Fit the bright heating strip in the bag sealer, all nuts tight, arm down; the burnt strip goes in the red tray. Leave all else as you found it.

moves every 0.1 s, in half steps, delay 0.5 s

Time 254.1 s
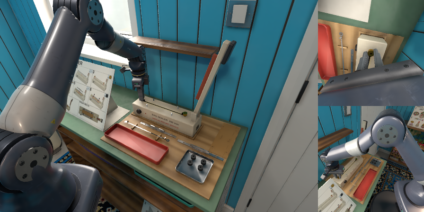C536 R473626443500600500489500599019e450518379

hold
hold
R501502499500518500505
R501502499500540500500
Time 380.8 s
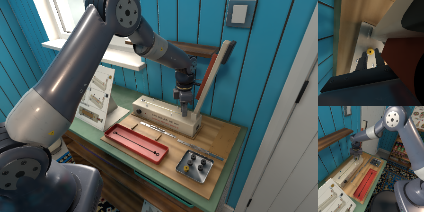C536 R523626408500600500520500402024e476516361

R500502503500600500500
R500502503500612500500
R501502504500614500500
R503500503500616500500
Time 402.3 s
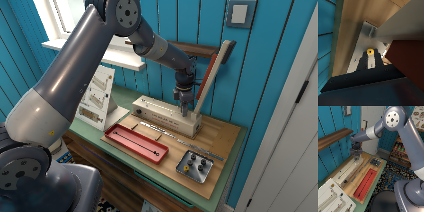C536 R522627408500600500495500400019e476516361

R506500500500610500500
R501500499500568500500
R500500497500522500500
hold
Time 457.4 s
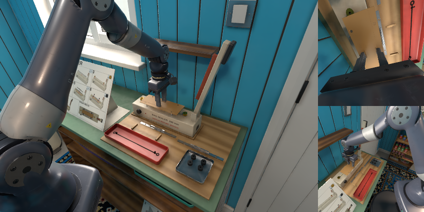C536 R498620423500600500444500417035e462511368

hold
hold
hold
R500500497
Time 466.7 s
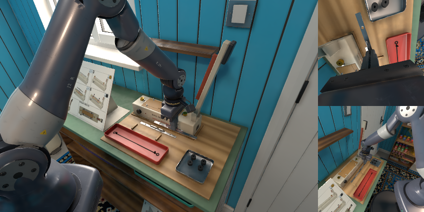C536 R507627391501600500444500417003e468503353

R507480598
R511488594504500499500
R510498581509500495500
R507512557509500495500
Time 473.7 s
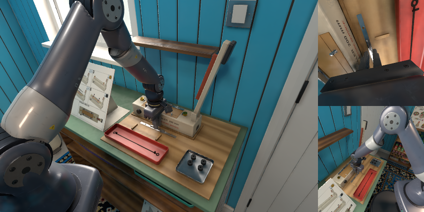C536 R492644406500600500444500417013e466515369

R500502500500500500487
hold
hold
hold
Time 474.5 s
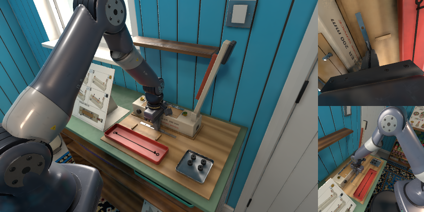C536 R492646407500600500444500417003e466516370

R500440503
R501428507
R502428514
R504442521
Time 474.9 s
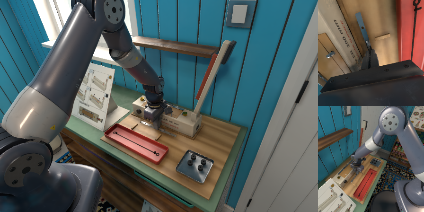C536 R492642407500600500444500417003e465514368

R506460533
R508478541
R508494541
R506508533
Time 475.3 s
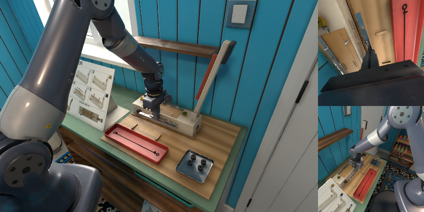C536 R492627409500600500444500417003e461505362

R504512519
R503508506
hold
hold
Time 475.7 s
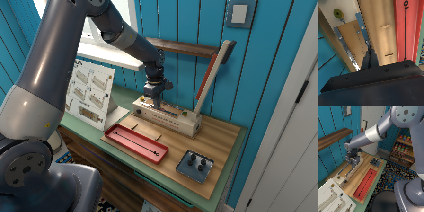C536 R494621417500600500444500417003e460506364

hold
R499502499
R500506500500502500500
R500510500
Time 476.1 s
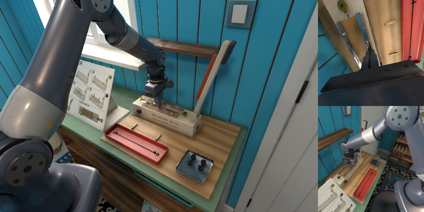C536 R495623420500600500444500417003e460509366

R500510500
R499508499
R497508497
R499510496
R499510496
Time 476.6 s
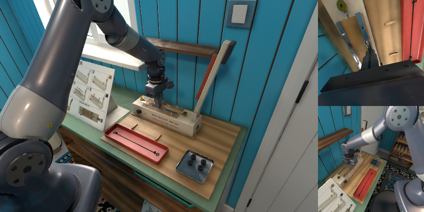C536 R495624420500600500444500417003e461509367

R499510496
R497510497
R497508497
hold
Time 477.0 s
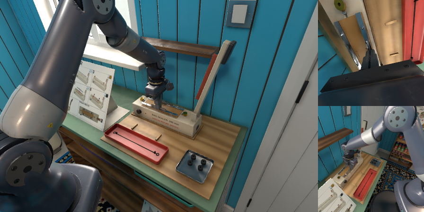C536 R495626420500600500444500417003e461510367

hold
R499502496499500499524
hold
R499502499500500500500
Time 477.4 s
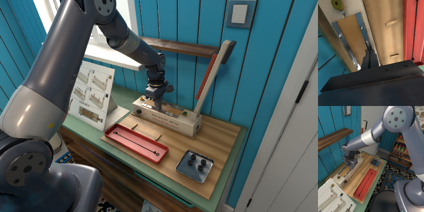C536 R494627420500600500444500417003e461511368

hold
hold
hold
hold
R500490497
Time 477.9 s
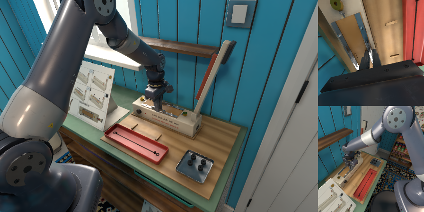C536 R494628419500600500444500417020e461511368

R500478497
R505470487500492500500
R514472474500482500500
R529486449500470500500
R539502425500460500500
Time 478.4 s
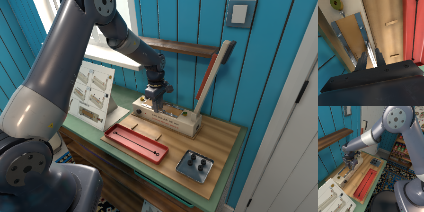C536 R494627419500600500444500417027e461510367

R547516410500448500500
R550526404500438500500
R553534401500430500500
R551534403499428499500
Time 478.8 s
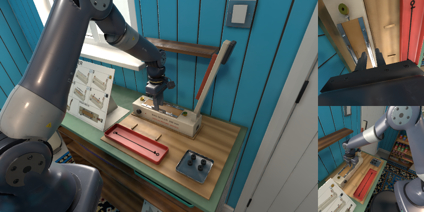C536 R497621415500600500452500412027e461506362

R551534403499426499500
R551534403499426499500
R551534403500428500500
R551534403500432500500
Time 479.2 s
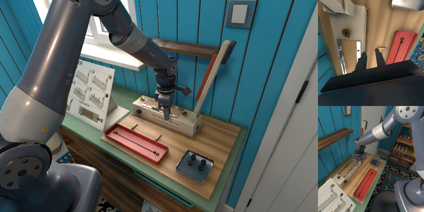C536 R507625395500600501492501400027e469504354

R548530408499442499500
R542528419499452499500
R533522436499464499500
R523516454499476499500
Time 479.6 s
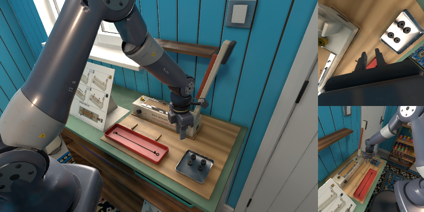C536 R519633374500600500546501411027e479506345

R512508475499488499500
hold
hold
R499502501500500500500
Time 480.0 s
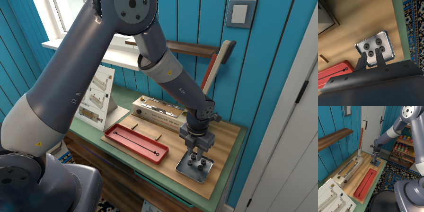C536 R529639355499600501578501437027e488510336

hold
hold
hold
hold
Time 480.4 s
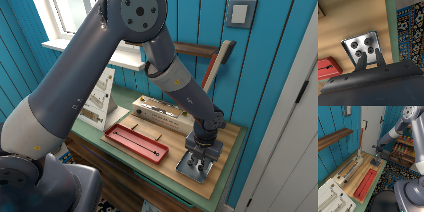C536 R532640350500600500583500444027e489511334

hold
R499502501
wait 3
R499512499
R499522499
R500522500
R500516500
R497512500
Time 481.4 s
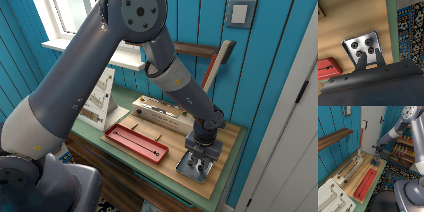C536 R532641350500600500583500444027e489511334

hold
hold
R500500500
hold
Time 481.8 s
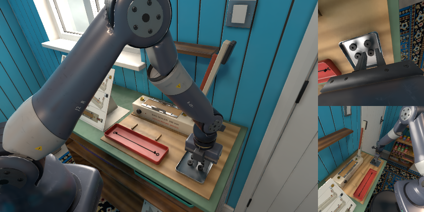C536 R532645350500600500583500444027e491514335

hold
R499502499500500500489
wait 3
R499492501
R499474501
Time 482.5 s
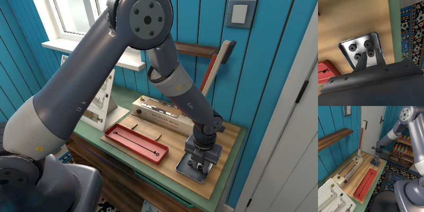C536 R532645350500600500583500444027e492514335

R493466507500492500500
R481468521500474500500
R466472540500450500500
R451472559500428500500
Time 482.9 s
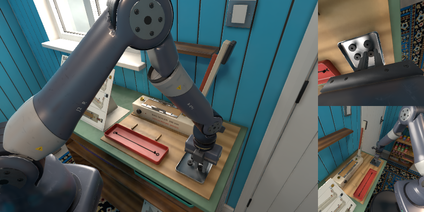C536 R531645350499600500583500444019e491514335

R442476570500412500500
R441478572500402500500
R444480569500400500500
R447482566500400500500
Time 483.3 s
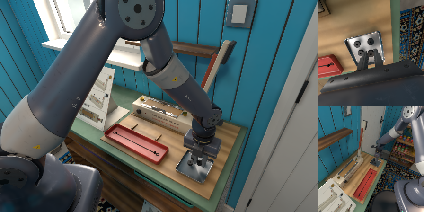C536 R529638354500600500590500456019e486508337

R450482566501398501500
R451482565501398501500
R458482566500402500500
R466480572500404500500
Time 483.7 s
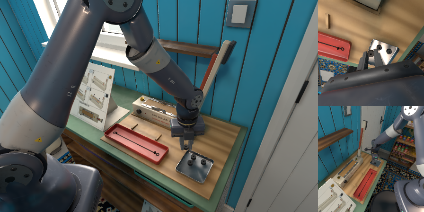C536 R517632369500600500597500523019e476504344

R478480570501412501500
R495482565501424501500
R512486563500432500500
R529488560500436500500
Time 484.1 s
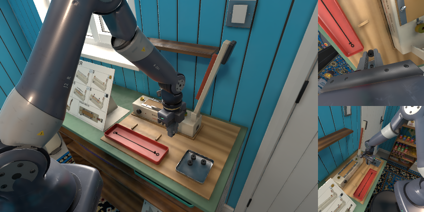C536 R506628384500600500553500585019e468502351

R532496552501444501500
R526508536503458500500
R513510520501476499500
hold
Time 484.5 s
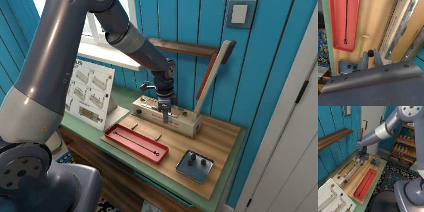C536 R503623399500600499492501600019e465504357

R500502500
hold
hold
hold
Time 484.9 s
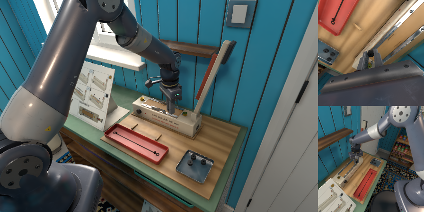C536 R509623409500600500456500590019e468509361

hold
R500502497
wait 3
R500502497
R500506497
R500510497
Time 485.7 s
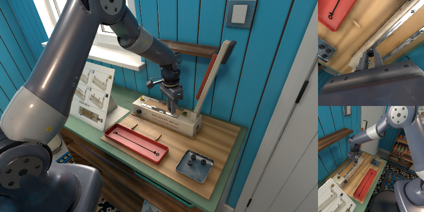C536 R509623410500600500454500589019e468509361

R499512499
R499510499
R499510499
R500508500
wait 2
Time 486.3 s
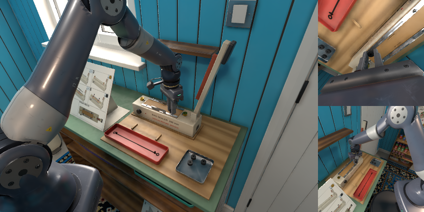C536 R509625410500600500454500589019e468510362

R500504497500518500500
R500504497500540500500
R500502497500572500500
R500502497500602500500
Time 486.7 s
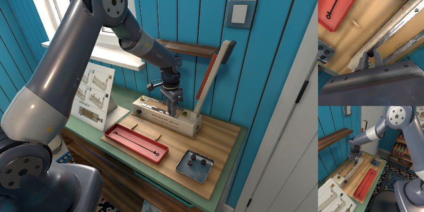C536 R509626410500600500454500589019e469511362

R500502497500614500500
R500502497500616500500
R500502497500618500500
R500502497500614500500
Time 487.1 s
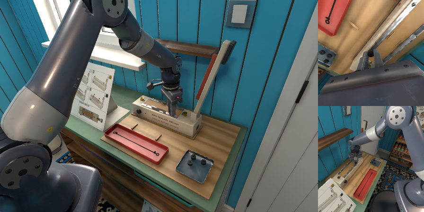C536 R509626410500600500475500597018e469511362

R499502499500616500500
R499502499500616500500
R499502499500616500500
R499502499500616500500
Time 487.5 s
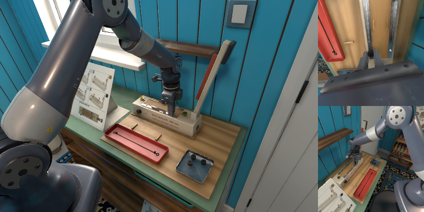C536 R509626410500600500557500582018e469511362

R499502499500616500500
R499502499500616500500
R499502499500616500500
R499502499500616500500
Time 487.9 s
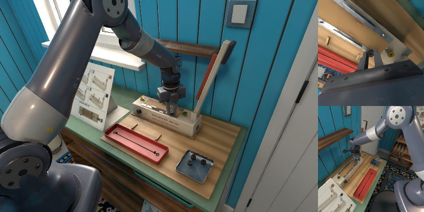C536 R509626410500600500600500507018e469511362

R500502500500618500500
R501502499500616500500
R501502499501614499500
R501502499501616499500
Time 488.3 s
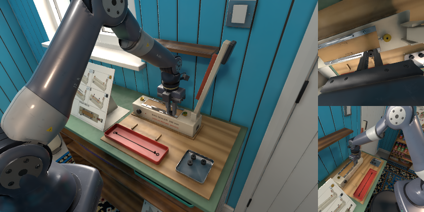C536 R509626410500600500569500427018e469511362

R501502499500616500500
R501502499500618500500
R501502499500618500500
R501502499500616500500
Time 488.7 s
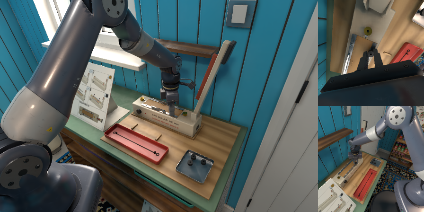C536 R509626410500600500486500401018e469511362

R500500497501616499500
R500500497501608499500
R500500497500566500500
R500500497500522500500
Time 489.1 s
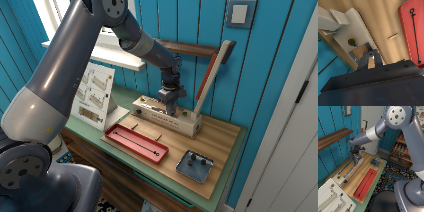C536 R509626410500600500415500448018e469511362

hold
hold
R500500497500482500506
R500500497500458500500
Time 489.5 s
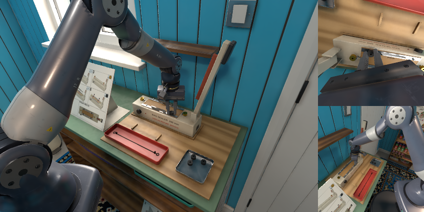C536 R509626410500600500404500526018e469511362

R499500499500426500500
R499502499500398500500
R499502499500386500500
R499502499500382500500
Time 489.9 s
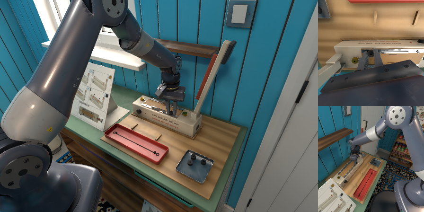C536 R509626410500600500404500529019e469511362

R500500500500384500500
R500500500500384500500
R499502499501384499500
R499502499501384499500
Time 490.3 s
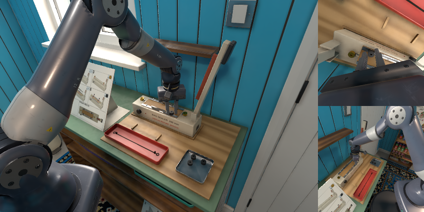C536 R509626410500600500405500467024e469511362

R499500499500386500500
R500500497500384500500
R500502497500384500500
R499502499500384500500
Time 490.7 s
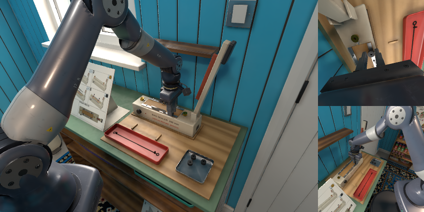C536 R509626410500600500466500406024e469511362

R499502499499384499500
R499500499499384499500
R499500499500384500500
R500500500500382500500
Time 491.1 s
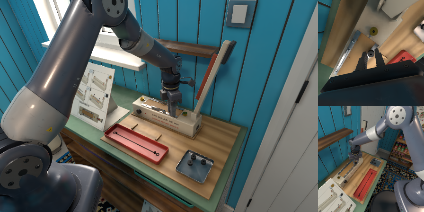C536 R509626410500600501551501414024e469511362

R500502500500384500500
R499502499500384500500
R500500497500386500500
R500500497500384500500
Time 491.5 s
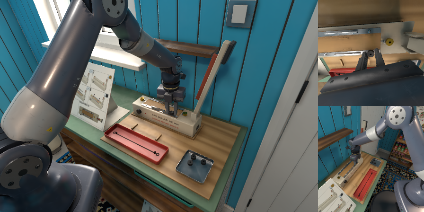C536 R509626410500600500599500486024e469511362

R499502499500382500500
R499502499500382500500
R499502499501384499500
R500500500501394499500
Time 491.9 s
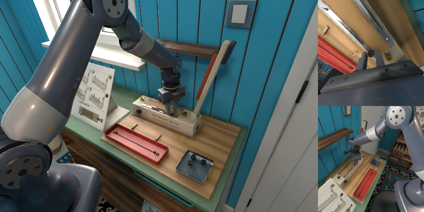C536 R509626410500600500573500568024e469511362

R499500499500432500500
hold
hold
R500502500500500500500
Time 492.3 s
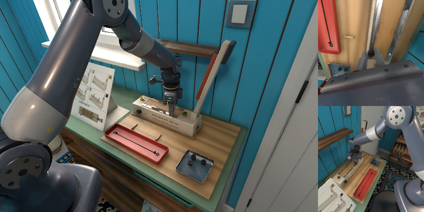C536 R509626410500600499493500600024e469511362

hold
R499500499500504500491
R500500497500518500500
R500502497500538500500
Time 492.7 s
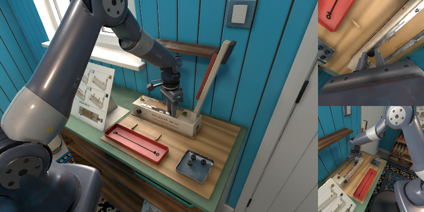C536 R509626410500600500454500589024e469511362

R499502499500572500500
R499502499500602500500
R500500497500614500500
R500500497500616500500
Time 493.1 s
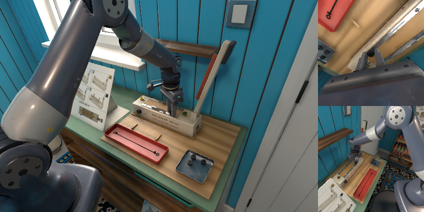C536 R509626410500600500457500590024e469511362

R499500499500616500500
R499500499500618500500
R499500499500618500500
R500500497500616500500
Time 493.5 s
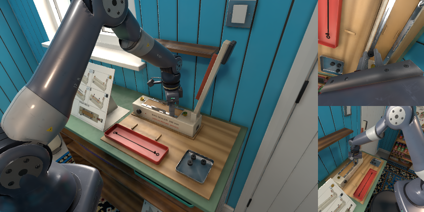C536 R509626410500600500516500599019e469511362

R500500497500616500500
R500500497500618500500
R501500499500618500500
R501500499500616500500
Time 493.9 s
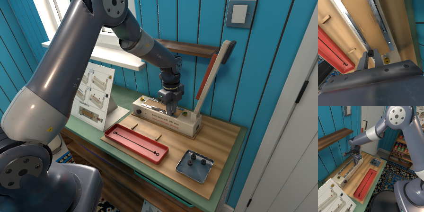C536 R509626410500600500587500550019e469511362

R501500499500616500500
R501500499500616500500
R501500499500618500500
R501500499500616500500
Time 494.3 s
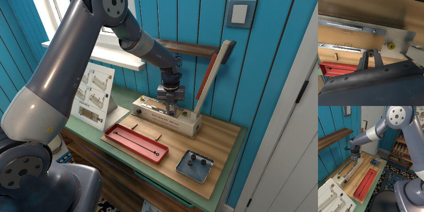C536 R509626410500600500593500464019e469511362

R501500499500616500500
R501500499501616499500
R500500497501616499500
R500500497500616500500
